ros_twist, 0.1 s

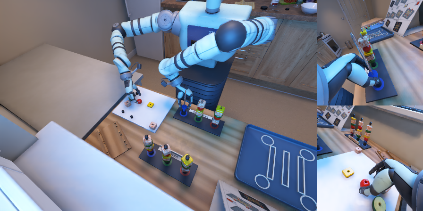R 470 -214 54, -14 40 -91, 94 33 0, 28, tips 12 11 105, 12 67 105, 6 37 62. L 420 39 67, 41 12 -90, 27 -96 -1, 12, tips 13 -22 105, 12 -55 105, 5 -37 53. Base. Camera 857 199 634, -52 -38 -77, -51 86 -8

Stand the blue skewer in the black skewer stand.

right_twist: {linear: {x: 0.000, y: 0.000, z: 0.000}, angular: {x: 0.00, y: 0.00, z: 0.00}}
right_gripper: {position: 0.029}
right_thumb: {thumb_x: 0.000, thumb_y: 0.000, thumb_z: 0.000}
right_index: {index_x: 0.000, index_y: 0.000, index_z: 0.000}
right_middle: {middle_x: 0.000, middle_y: 0.000, middle_z: 0.000}
left_twist: {linear: {x: -0.002, y: -0.002, z: -0.057}, angular: {x: 0.00, y: 0.00, z: 0.00}}
left_gripper: {position: 0.000}
left_thumb: {thumb_x: 0.000, thumb_y: 0.000, thumb_z: 0.000}
left_index: {index_x: 0.000, index_y: 0.000, index_z: 0.000}
left_middle: {middle_x: 0.000, middle_y: 0.000, middle_z: 0.000}
cmd_vel: {linear: {x: 0.000, y: 0.000}, angular: {z: 0.00}}
